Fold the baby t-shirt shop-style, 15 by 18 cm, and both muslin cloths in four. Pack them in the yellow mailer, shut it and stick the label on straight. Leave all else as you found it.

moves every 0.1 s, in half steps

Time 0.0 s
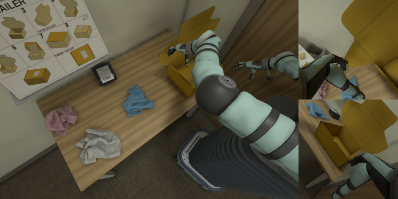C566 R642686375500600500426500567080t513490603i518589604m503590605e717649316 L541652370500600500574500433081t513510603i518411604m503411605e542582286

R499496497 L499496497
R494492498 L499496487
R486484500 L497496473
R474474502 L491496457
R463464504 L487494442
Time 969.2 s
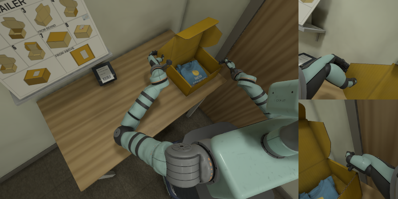C566 R615695395429553546554500584000t540572562i517571604m506565604e681692301 L520665388551534579584500446020t513477604i518444605m503445605e479675282

Lt500496500i500504500m500505500
Lt500496500i500505500m500505500
Li500505500m500505500
Lt500496500i500505500m500505500
Lt500496500i500505500m500506500
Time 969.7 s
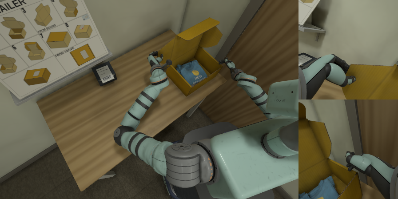C566 R615695395429553546554500584000t540572562i517571604m506565604e681692301 L520665388551534579584500446007t513472604i518451605m503452606e479675282

Lt500496500i500505500m500506500
Lt500496500i500505500
Lt500498499i500501499m500502499
Lt500494498i500503498m500502498
Lt501492497i500503498m501503497
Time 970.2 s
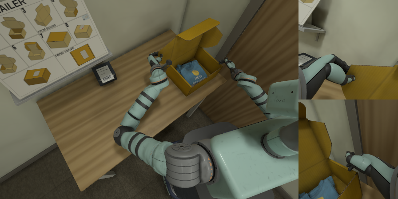C566 R615695395429553546554500584000t540572562i517571604m506565604e681692301 L520665388551534579584500446001t513469604i518456605m503455606e479675282

L501496498
Li499504499m501505498
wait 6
Rt500499500
hold
hold
L505496493500498500500
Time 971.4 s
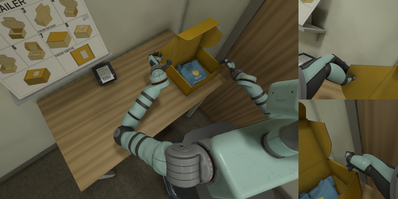C566 R615695395429553546554500584000t540571562i517571604m506565604e681692301 L520665388551535579584500446000t513468604i517457605m504455606e479675282

L509496487502496501500
L515496481502494501500
L520496478500492500500
Rt500501500 L523496477501492498500e536532498
L525496478500490500500e548542497
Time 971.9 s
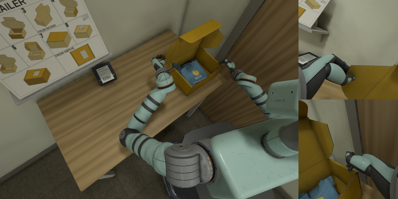C566 R615695395429553546554500584000t540571562i517571604m505565604e681692301 L524664383546534582587500451000t513468604i517457605m504455606e485680281

L528498481500488500500e550538501
L531498483500488500500i500502499e548530504
L532498486500490500500e558532504
L532498488500490500500e568534501
Rm501500500 L532496488500488500500
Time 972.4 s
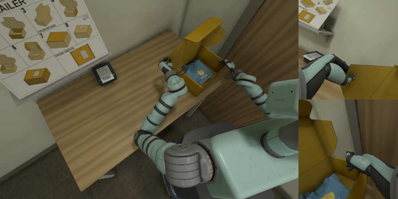C566 R615696395429553546554500584000t540572562i517571604m505565605e681692301 L532664379536534587592500461000t513468604i517456605m504455606e500690282

L532496488500488500500
L533498491500488500500
L531498494500488500500
L531496497500488500500
L532496500500490500500
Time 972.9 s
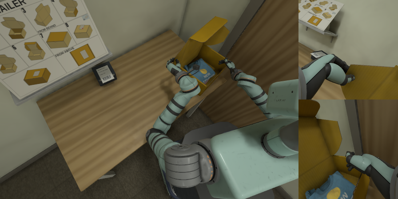C566 R615696395428553546554500584000t540572562i517571604m506565605e681692301 L541664378526534590596500472000t513468604i517456605m504455606e514694285

L532498500501490498500
L532498503501490498500e536498515
L531498507500490500500
L529498511500492500500
L526498511500492500500
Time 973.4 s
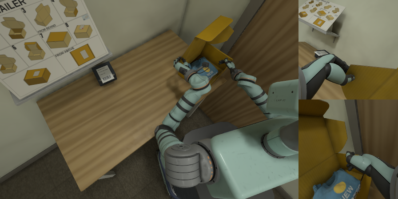C566 R615696395428553546554500584000t540572562i517571604m506565605e681692301 L549664381518534592598500481000t513468604i517456605m504454606e525693289

L526498511500492500500
L522498510500494500500e519490518
L514498507500496500500e505490518
L508498503t502493498m500506497e503494509
Le502496504
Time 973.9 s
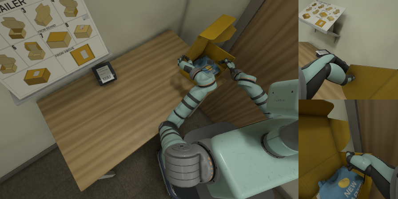C566 R615696395428553546554500584000t540572562i517571604m506565605e681692301 L553664383514534593599500485000t513468604i517456605m504454606e530691293

hold
hold
hold
Rt500499500
L497498498
L494498498
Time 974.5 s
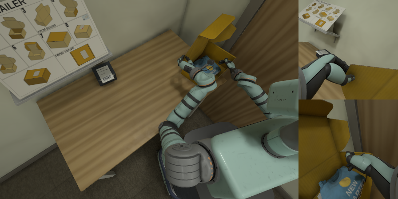C566 R615696395428553546554500584000t540572562i517571604m506565605e681692301 L553664383514534593599500485000t513468604i517456605m504454606e529691293

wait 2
L498496496
hold
Rt504505503i501496495m499500493
R499488497t514509505i502487481m498494482
R498480499i502487479 L497496498
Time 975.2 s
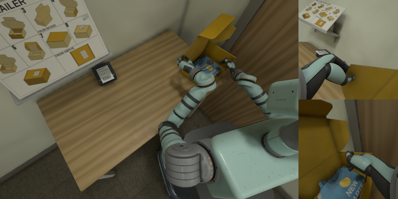C566 R615695395428553546554500584000t542574563i518568601m505564601e681692301 L552664383514534593599500485000t513468604i517456605m504454606e529691292

R498474499 L494496498
R498472499i500496491m500493491 L492498497501502498500t503493498
R496476499499502497500i500493492m500492491 L490498498501504498500
R496484502498504496500i500498499m500498499 L487498498500506500500
R498490503498506496500t499500500i500498498m500499498 L483498500500508500500
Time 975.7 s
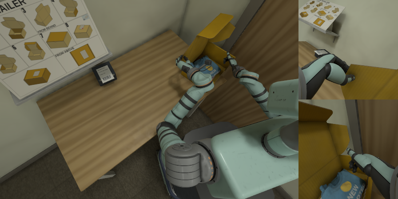C566 R614690396430554546555500583000t554581567i519552578m504552581e679692304 L551665383517534592598500482000t513468604i517456605m504455606e526691292

R499490504498506496500i500498498m500498498e491500516 L476496503500510500500
R498492506496506495500t497501500i500498498m500498498 L473496503500512500500
R500494507496508495500t496502499i500498498m500498498 L469496506500510500500
R502492508496508495500t495502499i500498498m500498498 L465496505500510500500e455492498
R502492508496506495500t495502499 L465496505500510500500e451490497
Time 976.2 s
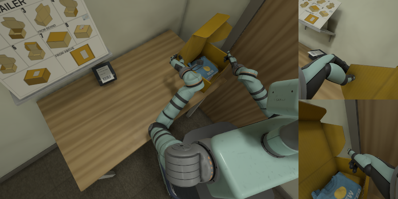C566 R615689398436559549561500579000t550582566i519550576m504551579e676692308 L544665385527534590596500472000t513468604i517456605m504455606e516691291

R502494508496506495500t504498501i500499498m500499499 L464496507501510498500
R503494507496508495500t505498501 L464498507501510498500e466498489
R502496504496508495500 L466498503500510500500e478502487
R502496504498506496500 L469498503500510500500e474498489
R503496502498506496500 L471496504500510500500
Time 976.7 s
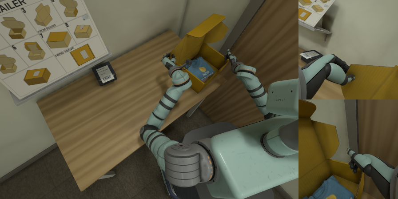C566 R616688401441563551566500576000t554581567i519549574m504550578e672693311 L535665387536534587593500462000t513468604i517456605m504455606e506690288

R503496502498506496500 L471496504500510500500
R503496502498504496500 L471496504500510500500
R503496502497504498500 L471498504500508500500
R503496502497504498500 L469496503500508500500
R503496502498504496500 L470496501500510500500
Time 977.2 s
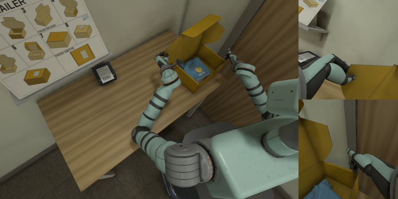C566 R617688402445566551569500573000t554581567i519549574m504550578e669693313 L528665389543534584589500455000t513468604i517456605m504455606e496686285

R503498502498506496500 L472498502500510500500e457478492
R502498501 L472496502500510500500
R503498499498504499500 L470496501500510500500
R504498501497506498500 L472496502500510500500
L477496501500508500500
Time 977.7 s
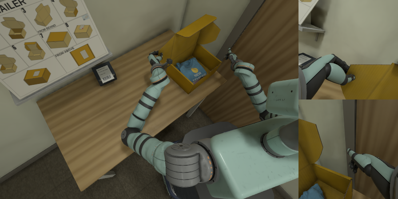C566 R618689403450569552572500569000t554581567i519549574m504550578e667694314 L520665390551534579584500445000t514468604i517456605m504456606e486681282

R500498500499502497500 L483496500
L491496499501502498500
R501496498
hold
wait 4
L502498497
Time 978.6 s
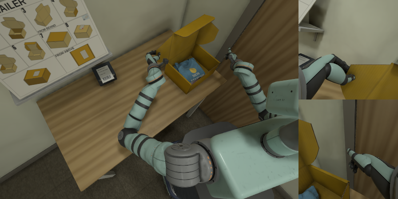C566 R618689403451569553573500568000t554581567i519549574m504550578e666694314 L517665390553534578582500443000t514468604i517456605m504456606e483679281

L504498498
hold
hold
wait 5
Rt502498501i500500502
Rt509485510i499503515m500502504
